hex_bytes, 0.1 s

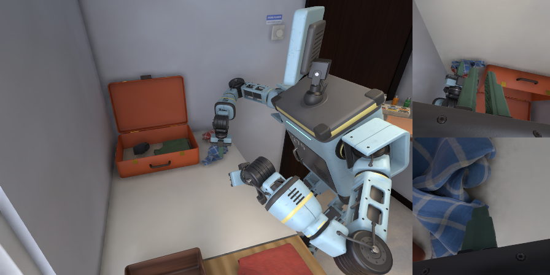R 59 748 1091, 0 100 0, 99 0 -16, 0. L 102 582 681, -18 71 68, -97 0 -25, 12. Base. Camera 773, -2 50 86, 100 3 0

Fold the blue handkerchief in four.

7FC7F882C800800800FFB800800800800800800E4B800800800
